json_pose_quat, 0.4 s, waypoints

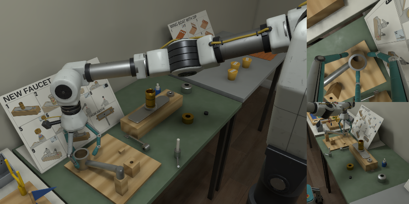R 586 195 55, 0 0 -100, 55 -84 0, 72, tips 0 -42 200, 36 21 200, -37 21 199. Base. Camera -18 521 718, 53 -64 -56, -77 -64 0
{"arm": {"position": [0.586, 0.195, 0.055], "rotation": [0.001, -0.959, -0.285, -0.001], "gripper": 0.072, "thumb": [0.000, -0.042, 0.200], "index": [0.036, 0.021, 0.200], "middle": [-0.037, 0.021, 0.199]}, "base": [0.000, 0.000, 0.000]}

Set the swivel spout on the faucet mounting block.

{"arm": {"position": [0.586, 0.194, 0.052], "gripper": 0.036, "thumb": [0.000, -0.009, 0.193], "index": [-0.001, -0.001, 0.189], "middle": [0.000, 0.000, 0.190]}}
